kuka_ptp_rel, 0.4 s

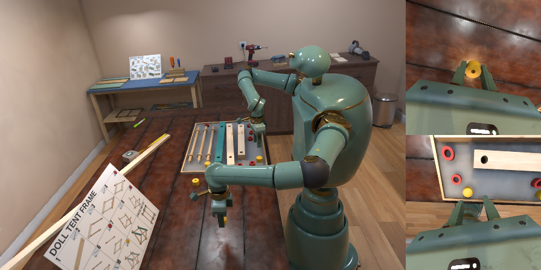R joints 112 18 -102 125 -109 91 62, 320 -32 110, 0 0 -100, 26 -96 1, 43. L joints 113 68 -115 89 -112 95 -9, 482 454 81, 1 -1 -100, 1 -100 1, 32. Torso joints 338. Base. Camera 387 1155 825, 15 -87 -48, -99 -10 -12

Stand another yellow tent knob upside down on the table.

R: PTP_REL {A1 0.01, A2 -0.16, A3 0.03, A4 -0.06, A5 0.01, A6 0.04, A7 0.07}
L: PTP_REL {A1 -0.01, A2 0.09, A3 -0.01, A4 -0.03, A5 0.03, A6 -0.04, A7 -0.10}
L: GRIP(0.3)
SET_base({forward -6.9, left 18.3, turn_left -0.02})
